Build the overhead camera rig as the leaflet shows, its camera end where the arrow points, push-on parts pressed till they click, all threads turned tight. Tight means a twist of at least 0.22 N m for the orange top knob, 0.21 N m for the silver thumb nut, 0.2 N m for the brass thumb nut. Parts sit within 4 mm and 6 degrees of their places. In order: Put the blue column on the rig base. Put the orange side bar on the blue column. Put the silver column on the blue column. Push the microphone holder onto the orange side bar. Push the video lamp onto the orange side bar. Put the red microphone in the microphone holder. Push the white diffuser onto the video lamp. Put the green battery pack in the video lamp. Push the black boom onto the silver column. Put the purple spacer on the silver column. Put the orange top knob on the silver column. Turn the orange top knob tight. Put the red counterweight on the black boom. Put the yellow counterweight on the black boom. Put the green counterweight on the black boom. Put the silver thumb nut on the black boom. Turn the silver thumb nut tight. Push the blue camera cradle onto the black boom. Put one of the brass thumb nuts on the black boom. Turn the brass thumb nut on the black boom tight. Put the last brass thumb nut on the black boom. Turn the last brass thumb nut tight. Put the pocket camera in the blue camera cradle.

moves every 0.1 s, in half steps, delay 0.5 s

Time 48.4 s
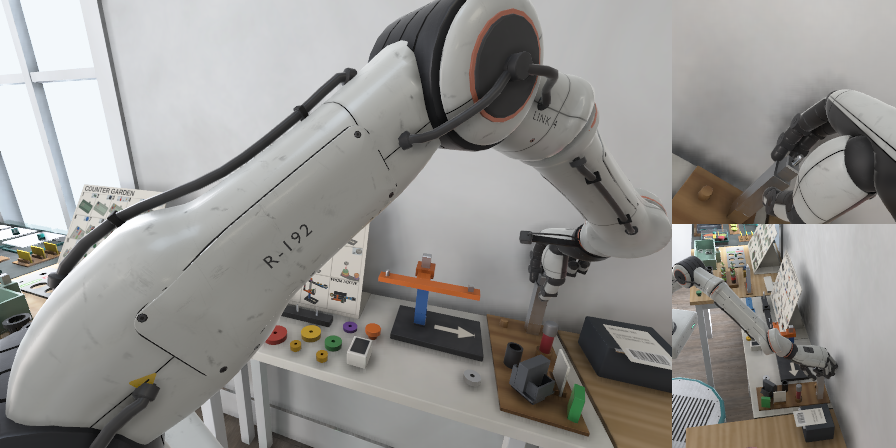C519 R616584405509596525534473590036t522538676i533596678m509596678r486557594l469555584e520489314

Rt500504500i500494500m500495500
Rt500503500i500494500m500495500
Rt500503500i500494500m500495500
Rt500499500i500499499m500495500
Rt500501500i500497499m500499500
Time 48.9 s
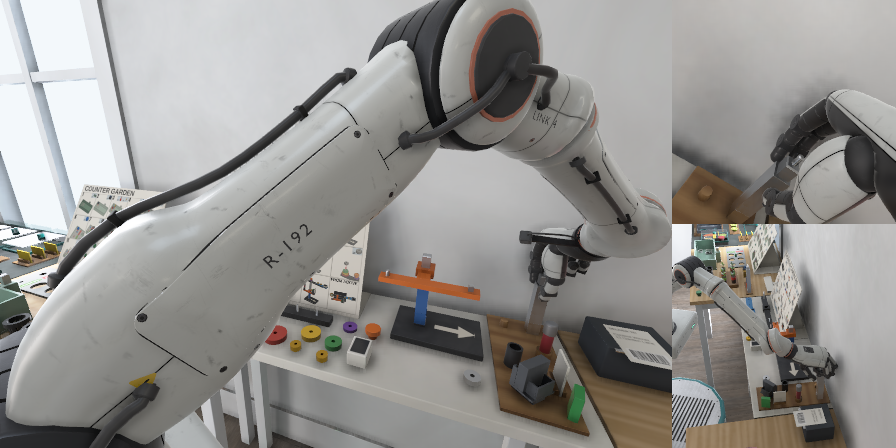C519 R616584405510596525534473590031t522540676i533592678m509593678r486557594l469556585e520489314

Rt501513497i499493498m499496498r500500498l501500498
Rt502525493i498488497m499492496r500500496l501501496
Rt503532489i497484495m499487494r500500496
R499490498r500500496l501501496
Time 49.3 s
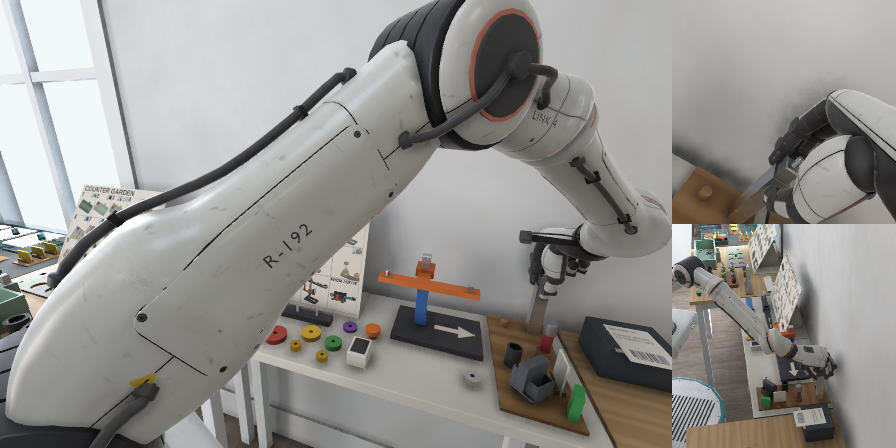C519 R616584405510596525534473590025t522542677i534587679m509588678r486557594l469556585e520489314

R499478498i498483494m500486494r500500496l501501497
R499460498r500500496l501501497
R492446496m499486494r500501496l500501497
R472430484t503531489r500501496l500501497
